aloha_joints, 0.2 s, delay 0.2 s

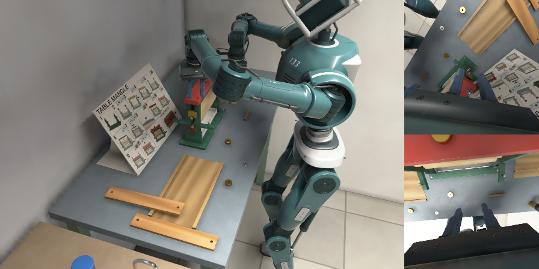R joints 84 50 -76 136 -86 100 94, 304 -161 220, 0 -1 -100, -13 -99 1, 44. L joints 111 19 -97 92 -71 89 -4, 447 35 295, 1 -1 -100, 97 26 0, 33. Torso joints 481. Base. Camera 350 1135 952, 5 -79 -61, -100 -7 0
[1.932, 0.340, -1.697, 1.603, -1.235, 1.552, -0.073, 0.30, 1.472, 0.869, -1.333, 2.373, -1.498, 1.740, 1.633, 0.40, 0.481, 0.000, 0.000, 0.000]

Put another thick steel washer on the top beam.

[1.981, 0.708, -1.696, 1.938, -1.229, 1.592, -0.097, 0.30, 1.378, 0.503, -1.517, 2.297, -1.719, 1.660, 1.765, 0.40, 0.481, 0.000, 0.000, 0.000]
